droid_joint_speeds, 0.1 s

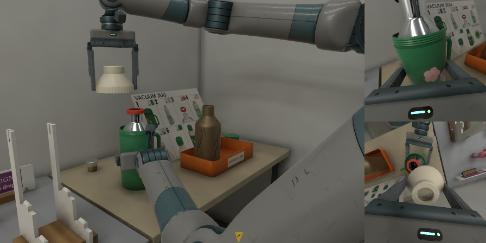R joints 100 27 -92 61 96 -97 -95, 762 -241 317, 0 0 -100, 77 64 0, 115. L joints 35 -2 -52 77 -152 23 -2, 705 -258 91, 59 -77 -24, -80 -61 0, 109. Torso joints 731. Camera 295 502 387, 31 -93 -21, -95 -31 0

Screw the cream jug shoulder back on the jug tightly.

[-0.09, 0.25, 0.12, 0.56, -0.07, 0.02, -1.34, 0.18, 0.00, 0.00, 0.00, 0.00, 0.00, 0.00, 0.00, 0.23, 0.000]
